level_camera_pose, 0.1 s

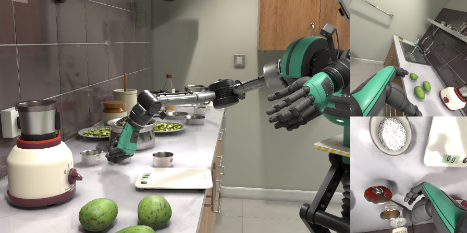R -214 357 1267, -81 38 44, 16 87 -46, 17, tips 15 31 125, 24 62 126, 6 62 126, -9 40 66, -22 39 60. L 216 141 871, -86 44 26, 21 -15 97, 96, tips 15 12 123, 21 -106 124, 4 -106 125, -13 -107 122, -28 -104 102. Camera 1318, 0 19 98, 100 0 0
R447589567419538544516587454017t500500500i500500500m500500500r500500500l500500500 L554535468414544526521485597096t500500500i500500500m500500500r500500500l500500500

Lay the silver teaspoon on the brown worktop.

R446590567419538545516588455016
